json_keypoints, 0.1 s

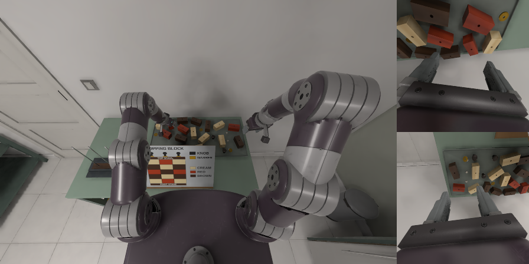R 446 -267 355, 29 5 -96, -16 99 0, 56. L 630 203 186, 50 -3 -87, 27 95 12, 94. Base. Head 0 54. Camera 16 0 941, 58 0 -81, 0 -100 0
{"right": {"points": [410.9, -272.8, 469.5, 451.9, -304.8, 354.9, 439.9, -229.7, 354.9]}, "left": {"points": [570.3, 206.9, 290.4, 645.6, 257.5, 193.3, 614.4, 148.7, 179.4]}, "base": [0.0, 0.0, 0.000], "head": [-0.001, 0.948]}

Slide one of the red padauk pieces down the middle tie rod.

{"right": {"points": [411.3, -273.0, 469.5, 452.0, -304.7, 354.7, 440.1, -230.2, 354.8]}, "left": {"points": [579.5, 233.7, 261.8, 660.2, 272.3, 163.6, 619.8, 166.1, 154.8]}, "base": [0.1, 0.0, 0.001], "head": [0.001, 0.949]}
